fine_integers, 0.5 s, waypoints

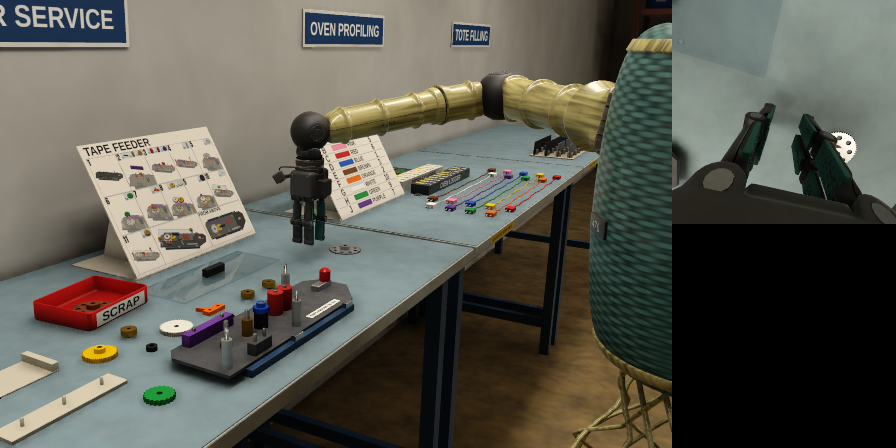R 653 -545 62, 0 0 -100, -46 -89 0, 34. Base. Camera 550 985 488, 3 -97 -25, -100 -3 2
65283,-54473,6160,30475,-7501,91,3414,0,0,0

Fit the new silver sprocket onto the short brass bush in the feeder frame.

57676,-61634,5787,30488,-7512,-34,3414,8,0,5
